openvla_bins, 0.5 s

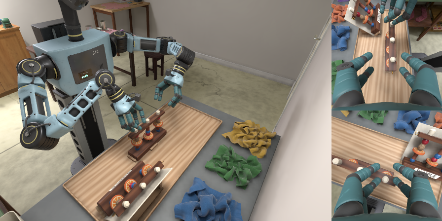R -113 58 779, 47 77 43, -29 59 -75, 26, tips 19 -21 131, 19 21 131, -19 22 131, -19 -22 131. L -3 -44 871, -41 91 5, -80 -39 45, 60, tips 19 38 131, 19 -38 131, -19 -38 131, -19 38 131. Base. Camera 736, 2 -78 -63

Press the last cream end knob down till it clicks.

124 145 125 128 128 128 60 128 128 128 128 128 128 128 128 128 128 128 128 128 128 128 128 128 128 136 128 128 128 128 128 128 128 128 128 128 128 128 128 128 128
